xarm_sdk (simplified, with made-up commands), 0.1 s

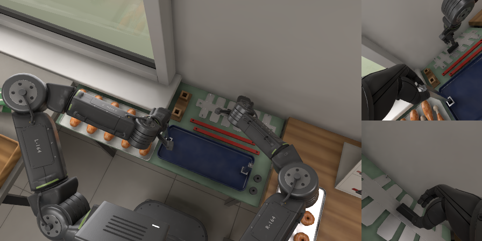R 648 -103 827, 0 -1 -100, 100 0 0, 30, tips 13 18 105, 20 61 105, 5 61 105, -9 34 55, -18 32 50. L 435 110 966, 0 1 -100, -100 0 0, 4, tips 14 -28 105, 13 -52 105, 5 -38 53, -9 -36 47, -18 -35 43. Base. Camera 172 -74 1839, 32 15 -93, 39 -92 -2
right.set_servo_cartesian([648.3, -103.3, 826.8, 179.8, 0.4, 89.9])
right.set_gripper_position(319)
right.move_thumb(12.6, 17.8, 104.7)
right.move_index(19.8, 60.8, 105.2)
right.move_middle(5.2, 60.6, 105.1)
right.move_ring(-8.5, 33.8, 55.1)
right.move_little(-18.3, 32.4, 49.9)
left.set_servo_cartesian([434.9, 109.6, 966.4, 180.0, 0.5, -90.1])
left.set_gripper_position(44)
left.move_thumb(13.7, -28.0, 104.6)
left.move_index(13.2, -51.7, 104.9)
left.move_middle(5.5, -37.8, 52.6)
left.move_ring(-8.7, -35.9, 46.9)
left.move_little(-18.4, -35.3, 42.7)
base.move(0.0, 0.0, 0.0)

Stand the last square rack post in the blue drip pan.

right.set_servo_cartesian([648.3, -103.1, 826.4, 179.7, 0.3, 89.8])
right.set_gripper_position(318)
right.move_thumb(12.6, 17.9, 104.9)
right.move_index(20.6, 60.8, 105.2)
right.move_middle(5.2, 61.1, 105.3)
right.move_ring(-8.6, 33.5, 54.3)
right.move_little(-18.1, 32.4, 50.0)
left.set_servo_cartesian([435.0, 109.7, 963.8, 179.9, 0.5, -90.1])
left.set_gripper_position(0)
left.move_thumb(15.0, -40.0, 101.1)
left.move_index(14.9, -40.9, 101.1)
left.move_middle(5.5, -37.9, 52.5)
left.move_ring(-9.0, -35.4, 46.7)
left.move_little(-18.1, -35.3, 42.6)
base.move(0.0, -0.2, 0.0)
